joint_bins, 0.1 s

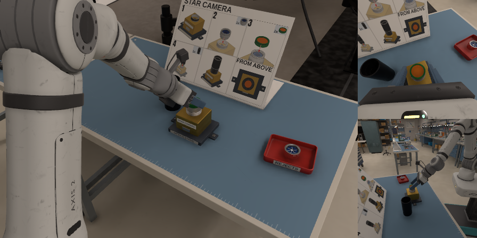R joints -48 24 111 -77 28 -74, 543 386 976, 71 10 -70, 14 -99 -1, 56. Torso joints 448. Camera 155 -208 1499, 38 67 -64, 85 -52 -4

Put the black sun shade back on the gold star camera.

128 128 128 128 128 128 134 128
